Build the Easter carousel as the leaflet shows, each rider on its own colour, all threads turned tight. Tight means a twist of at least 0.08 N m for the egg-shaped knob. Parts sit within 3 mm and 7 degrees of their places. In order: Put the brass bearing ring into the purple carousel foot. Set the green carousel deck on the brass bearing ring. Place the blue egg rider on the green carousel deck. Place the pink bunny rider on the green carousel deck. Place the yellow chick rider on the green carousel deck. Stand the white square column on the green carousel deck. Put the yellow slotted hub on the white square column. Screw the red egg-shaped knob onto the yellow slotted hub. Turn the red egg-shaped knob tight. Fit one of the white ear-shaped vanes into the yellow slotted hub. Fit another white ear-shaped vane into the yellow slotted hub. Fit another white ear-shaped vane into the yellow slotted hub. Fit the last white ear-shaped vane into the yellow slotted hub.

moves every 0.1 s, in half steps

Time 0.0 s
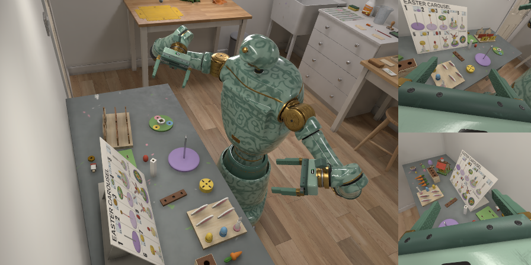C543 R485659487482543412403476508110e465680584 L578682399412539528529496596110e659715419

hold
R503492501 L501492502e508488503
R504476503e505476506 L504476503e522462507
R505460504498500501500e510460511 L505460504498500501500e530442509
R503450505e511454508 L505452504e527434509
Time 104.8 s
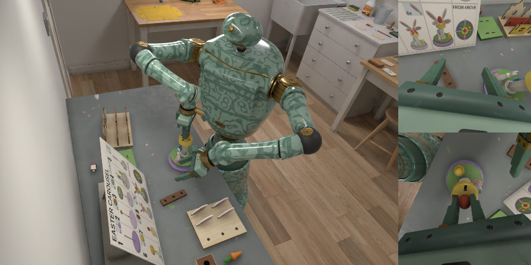C543 R506719476501600499462500407023e452653525 L499729435424564508510500599078e608667427

R500504500502602499500
R500506500502604499500
R500506500502604499500
R500504500502604499500
R500504500502604499500
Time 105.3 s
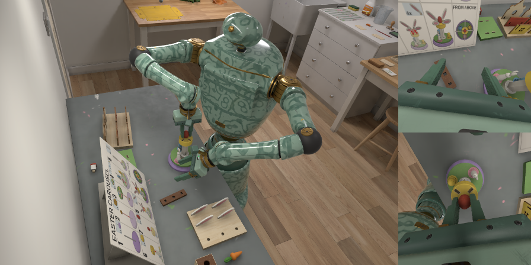C543 R506719476501600499402501480023e451657525 L499729435424564508510500599078e608667426

R500504500502604499500
R500504500500604500500
R500506500499604498500
R500506500501604497500
R500504500502604499500
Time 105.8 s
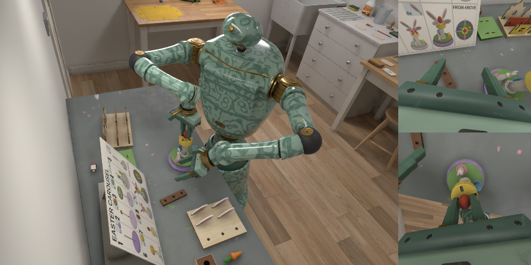C543 R506719476501600499429502570023e450663525 L499729435424564508510500599078e608667427

R500504500502602499500
R500506500502602499500
R500506500502602499500
R498504501502604499500
R498504501502604499500
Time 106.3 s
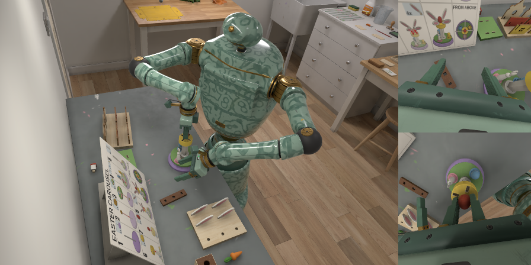C543 R506719476501600498518502598023e450670525 L499729435424564508510500599078e608667426

R500506500502602499500
R500506500502602499500
R500506500502604499500
R500506500502580499500
R500504500502538499500
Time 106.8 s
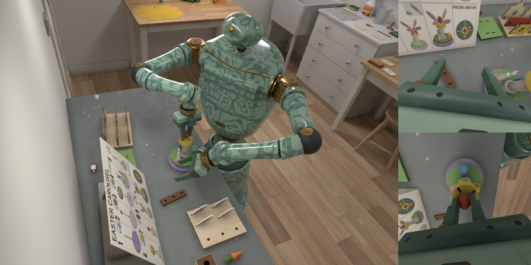C543 R506719476500600498585501553023e451676524 L499729435424564508510500599078e608667427

hold
hold
R500500500502500499511
R501500502503492501500
R501500502503456501500
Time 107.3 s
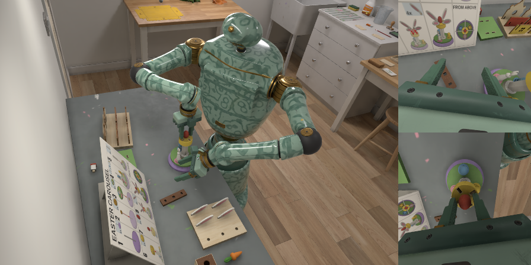C543 R506719476500600500582500557034e451676524 L499729435424564508510500599078e608667426

R501498502502418499500
R500498500499402498500
R500498500499398498500
R499498503500398500500
R501498502500398500500
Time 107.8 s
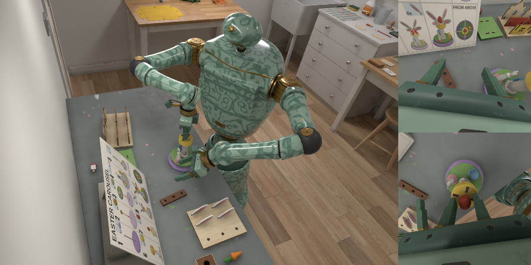C543 R506719477500600501501499600034e451668524 L499729435424564508510500599078e608667426

R501500502500398500500
R500500500500398500500
R500498500500398500500
R501498502499398498500
R501498502499398498500
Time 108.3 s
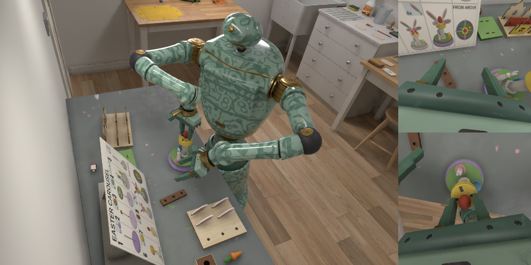C543 R506719477500600500417500556034e451661524 L499729435424564508510500599078e608667426

R500498500500398500500
R500500500500396500500
R501500502500396500500
R501498502500398500500
R500498500499398498500
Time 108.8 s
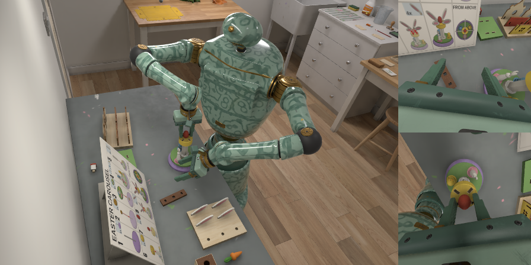C543 R506719476499600500408499462034e452655524 L499729435424564508510500599078e608667426

R500498500499398498500
R501500502500398500500
R501498502500398500500
R500498500500398500500
R500498500499398498500
